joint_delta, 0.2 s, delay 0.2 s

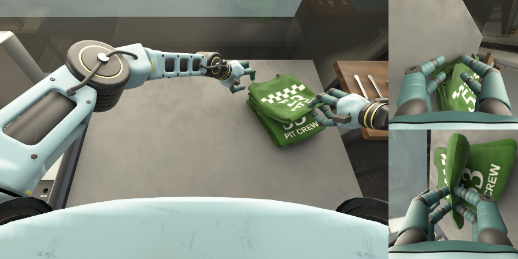R joints -30 34 33 128 64 -68 156, 419 -366 162, 64 28 -72, -66 -29 -70, 2, tips 18 -10 129, 19 7 128, -19 9 129, -19 -8 128. L joints 81 -10 -124 47 -42 14 -37, 581 -186 93, 33 -68 -66, 29 -59 75, 29, tips 19 23 131, 19 -22 131, -19 -23 131, -19 23 131. Torso joints 755. Base. Head 0 64. Camera 115 -2 633, 43 0 -90, 0 -100 0

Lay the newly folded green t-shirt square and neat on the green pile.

R500499501500501500499498t500525484i500465471m500463470r500536472 L524528486554499480515510t500505500i500495500m500495500r500505500 B500500500
